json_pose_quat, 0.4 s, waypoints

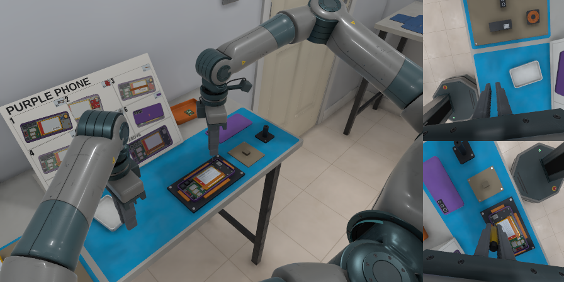R 558 57 928, 0 0 -100, -80 59 0, 14. L 513 372 940, 0 0 -100, 100 -2 0, 13. Base. Camera 83 537 1545, 53 -53 -66, -70 -71 0
{"right": {"position": [0.558, 0.057, 0.928], "rotation": [0.001, -0.451, 0.893, 0.001], "gripper": 0.014}, "left": {"position": [0.513, 0.372, 0.940], "rotation": [0.000, 0.715, 0.699, 0.001], "gripper": 0.013}, "base": [0.000, 0.000, 0.000]}

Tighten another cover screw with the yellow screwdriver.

{"right": {"position": [0.558, 0.057, 0.921], "rotation": [0.001, 0.069, 0.998, 0.000], "gripper": 0.000}}
